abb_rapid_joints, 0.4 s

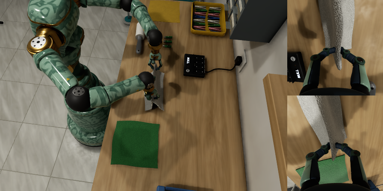R joints 98 49 -104 89 89 -65 46, 483 -203 79, 21 11 -97, 97 -10 20, 3, tips 0 -10 96, 0 3 94. L joints 86 15 -86 75 -96 72 -127, 476 -41 79, 11 -28 -95, -98 10 -14, 3, tips 0 11 96, 0 -2 94. Torso joints 376. Camera 497 -662 920, -6 48 -87, 99 13 0
T_ROB_R: MoveAbsJ [97.5,49.3,-103.6,89.4,88.7,-65.4,45.8], vmax, fine, tool0;
T_ROB_R: g_MoveTo 2.6;
T_ROB_R: Set_thumb [0.0,-10.4,95.6];
T_ROB_R: Set_index [0.0,3.1,93.7];
T_ROB_L: MoveAbsJ [85.7,15.1,-86.3,75.5,-96.0,71.7,-127.0], vmax, fine, tool0;
T_ROB_L: g_MoveTo 2.6;
T_ROB_L: Set_thumb [0.0,11.2,95.5];
T_ROB_L: Set_index [0.0,-2.3,93.6];
Set_torso [376.1];

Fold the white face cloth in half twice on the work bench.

T_ROB_R: MoveAbsJ [99.4,57.7,-102.9,104.5,70.3,-56.6,51.8], vmax, fine, tool0;
T_ROB_R: g_MoveTo 0.0;
T_ROB_R: Set_thumb [0.0,3.3,89.5];
T_ROB_R: Set_index [0.0,-11.0,86.1];
T_ROB_L: MoveAbsJ [92.1,15.6,-91.1,87.1,-110.4,73.6,-105.9], vmax, fine, tool0;
T_ROB_L: g_MoveTo 0.0;
T_ROB_L: Set_thumb [0.0,-2.7,89.6];
T_ROB_L: Set_index [0.0,12.7,85.4];
